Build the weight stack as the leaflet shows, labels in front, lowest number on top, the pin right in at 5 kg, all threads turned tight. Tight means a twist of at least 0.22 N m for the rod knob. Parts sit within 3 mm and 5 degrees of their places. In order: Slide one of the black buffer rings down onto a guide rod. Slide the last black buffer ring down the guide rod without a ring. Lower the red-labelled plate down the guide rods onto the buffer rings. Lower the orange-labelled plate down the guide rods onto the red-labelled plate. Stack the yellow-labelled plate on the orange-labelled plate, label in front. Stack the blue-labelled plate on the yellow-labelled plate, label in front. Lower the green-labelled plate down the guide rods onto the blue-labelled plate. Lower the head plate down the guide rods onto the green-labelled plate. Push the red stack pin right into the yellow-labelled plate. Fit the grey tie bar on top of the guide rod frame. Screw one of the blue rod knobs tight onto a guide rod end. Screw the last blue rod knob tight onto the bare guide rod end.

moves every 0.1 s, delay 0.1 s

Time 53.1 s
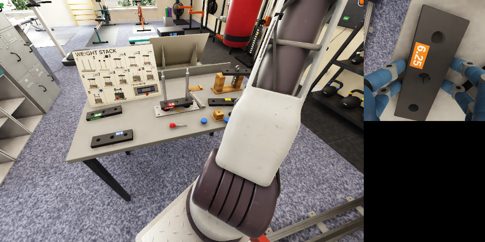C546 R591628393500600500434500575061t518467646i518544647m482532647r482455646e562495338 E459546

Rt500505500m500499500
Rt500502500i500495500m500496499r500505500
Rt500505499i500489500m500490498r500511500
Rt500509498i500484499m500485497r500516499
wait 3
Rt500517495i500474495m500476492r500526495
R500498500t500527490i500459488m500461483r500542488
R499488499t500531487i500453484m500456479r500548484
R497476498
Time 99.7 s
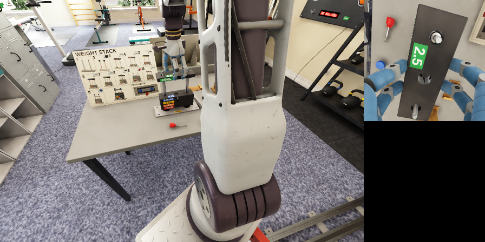C546 R494579403500600501448499586054t518471646i518541646m482530646r482461647e517477318 E459546

R500536499
R500537499
R500530499
R500520500
R500512499
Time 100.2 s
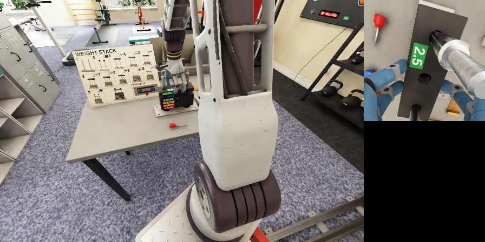C546 R494597403501600501448499586054t518471646i518541646m482530646r482461647e515482326 E459546

R500508500
R500502500
hold
R501496499
hold
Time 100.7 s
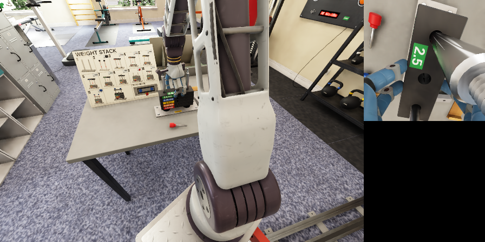C546 R494601403500600501448499586054t518471646i518541646m482530646r482461647e514483328 E459546

R500500500t500524492i500465491m500465487r500534491
Rt500508498i500487498m500487497r500512498
R500499500t500499500i500500501m500500501r500500501
Ri500501500m500501500r500499500
hold
Rt500500499i500500499m500500499
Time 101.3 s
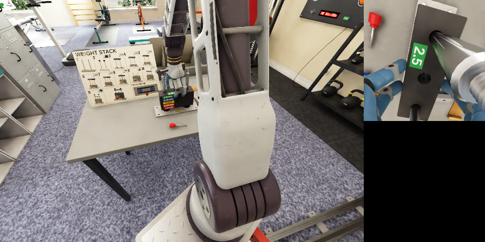C546 R494601403500600501448499586059t518468647i518543647m482533647r482458647e514483328 E459546

Rt500498500i500502500m500502500r500498500
Rt500491500i500506500m500509500r500494500
Rt500486500i500510500m500513500r500490500
Rt500487500i500509500m500512500r500491500
Rt500493500i500505500r500496500
Ri500501500
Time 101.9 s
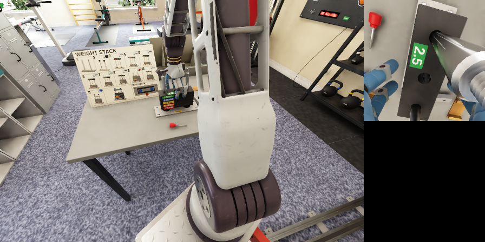C546 R494601403500600501448499586082t518454646i518552647m482545647r482448647e514483328 E459546

Ri500498500r500502500
Ri500497500r500503500
Ri500497500r500503500
Ri500497500r500503500
Ri500497500
Ri500497500r500502500
hold
hold
R500501500
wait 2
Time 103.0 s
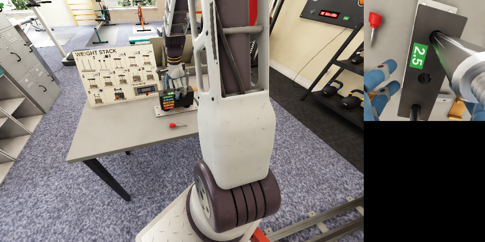C546 R494601403500600501448499586078t518453646i518547647m482547647r482453647e514483328 E459546

hold
R500486500
R500471500
R500457500
R500451501
